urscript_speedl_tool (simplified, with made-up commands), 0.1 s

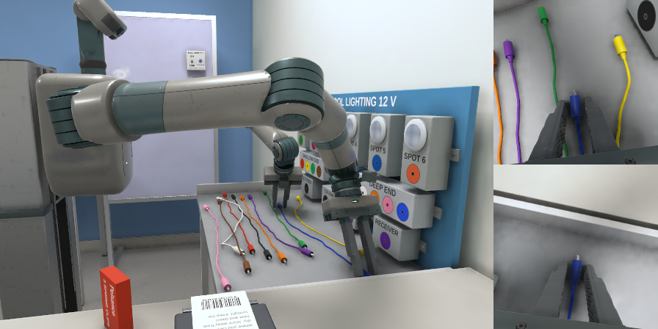R 266 369 702, 13 87 -48, -97 0 -26, 26. L 123 370 1212, -1 86 50, 100 0 2, 27. Base. Camera 388, 0 18 98, 100 0 0

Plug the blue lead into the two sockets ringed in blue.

right: speedl(in_tool([0.000, 0.000, 0.000, 0.00, 0.00, 0.00]), a=5)
right: rq_move(202)
left: speedl(in_tool([0.005, 0.003, 0.007, 0.00, 0.00, 0.00]), a=5)
left: rq_move(201)
set_base([0.000, 0.000, 0.00])
